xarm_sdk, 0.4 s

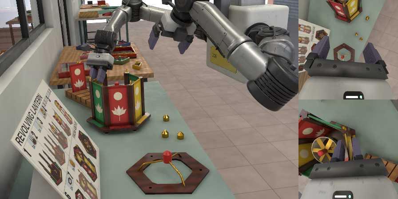R 585 -121 177, 36 43 -83, 76 -65 -1, 23. L 402 194 350, 23 -54 -81, -97 -4 -24, 94. Base. Camera 768 1149 548, -28 -90 -35, -95 31 -3
right.set_servo_cartesian([585.0, -121.0, 176.9, -179.6, -34.2, 49.5])
right.set_gripper_position(212)
left.set_servo_cartesian([402.0, 193.7, 350.4, -163.2, -32.0, -96.8])
left.set_gripper_position(850)
base.move(0.0, 0.0, 0.0)

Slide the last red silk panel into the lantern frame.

right.set_servo_cartesian([585.0, -121.5, 193.9, -179.6, -34.2, 49.5])
right.set_gripper_position(244)
